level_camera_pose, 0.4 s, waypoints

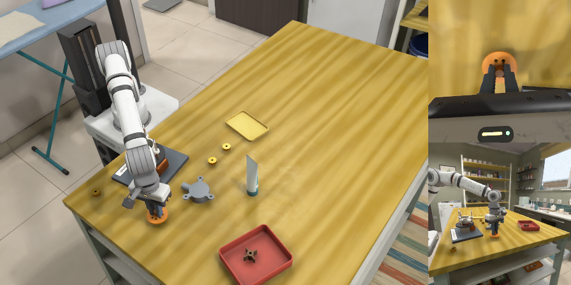R -249 987 724, 0 100 -1, -93 1 38, 14. Camera 1025, -5 70 71, 100 7 0
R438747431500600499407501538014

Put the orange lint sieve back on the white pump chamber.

R435710443501600499403501524000
